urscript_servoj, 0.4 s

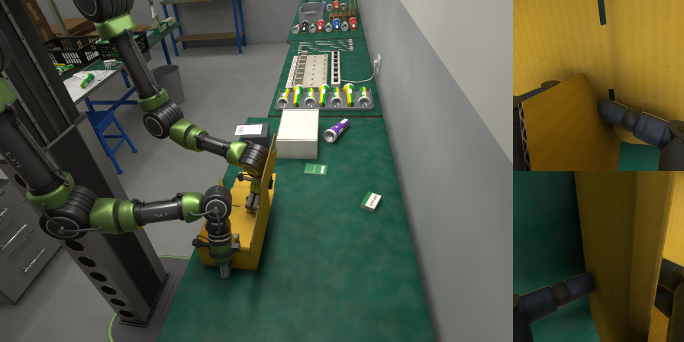R joints -16 -4 94 -22 -95 -76, 418 -127 28, 0 29 -96, -2 96 29, 17, tips 0 -11 122, 12 24 136, -12 23 135. L joints -19 6 78 -23 -90 -87, 449 101 2, -16 -25 -95, 24 93 -28, 0, tips 0 7 126, 12 -17 133, -12 -3 127. Torso joints 718. Base. Camera 665 -632 796, -20 75 -63, 98 18 -11
servoj([-0.2776, -0.0761, 1.6372, -0.3921, -1.6580, -1.3306]) # right
rq_move(220) # right
set_thumb([0.000, -0.011, 0.122]) # right
set_index([0.012, 0.024, 0.136]) # right
set_middle([-0.012, 0.023, 0.135]) # right
servoj([-0.3231, 0.0978, 1.3611, -0.4052, -1.5716, -1.5230]) # left
rq_move(254) # left
set_thumb([0.000, 0.007, 0.126]) # left
set_index([0.012, -0.017, 0.133]) # left
set_middle([-0.012, -0.003, 0.127]) # left
set_torso([0.718])
set_base([0.000, 0.000, 0.0000])

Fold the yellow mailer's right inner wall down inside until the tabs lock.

servoj([-0.2426, -0.0792, 1.6417, -0.3650, -1.6440, -1.3618]) # right
rq_move(255) # right
set_thumb([0.000, 0.005, 0.118]) # right
set_index([0.012, 0.008, 0.124]) # right
set_middle([-0.012, 0.008, 0.124]) # right
servoj([-0.3306, 0.1153, 1.3133, -0.4062, -1.5558, -1.5260]) # left
rq_move(255) # left
set_thumb([0.000, 0.002, 0.124]) # left
set_index([0.012, -0.002, 0.126]) # left
set_middle([-0.012, -0.002, 0.127]) # left
set_base([0.000, 0.000, -0.0003])
